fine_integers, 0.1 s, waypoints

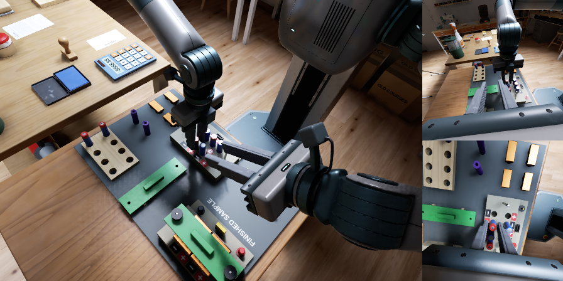R 545 -31 72, 0 0 -100, -100 -3 0, 27. L 615 113 252, 3 -84 -54, -100 -3 0, 34. Camera 825 264 662, -44 -37 -82, -73 68 8
54464,-3114,7162,-22574,21829,-84,2693,61472,11253,25223,16457,-15972,9001,3384

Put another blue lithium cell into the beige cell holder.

54467,-3132,7113,-22611,21839,-2,2684,61449,11278,25231,16503,-16006,8937,3384
